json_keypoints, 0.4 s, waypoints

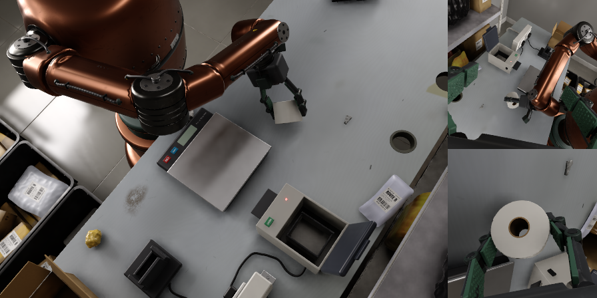R 562 113 835, 50 -9 -86, 81 41 43, 79. L 577 257 1326, 20 -79 -58, -95 -29 6, 138. Camera 861 -358 1877, -33 24 -91, 79 60 -13
{"right": {"points": [501.9, 123.8, 938.2, 522.3, 92.9, 813.9, 601.6, 133.5, 855.8]}, "left": {"points": [552.9, 351.8, 1395.3, 501.9, 234.3, 1330.2, 652.8, 280.3, 1320.8]}}

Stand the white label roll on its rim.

{"right": {"points": [484.8, 140.2, 910.1, 539.7, 75.5, 814.1, 584.9, 150.7, 830.9]}, "left": {"points": [552.8, 351.8, 1395.3, 501.8, 234.3, 1330.3, 652.7, 280.2, 1320.9]}}
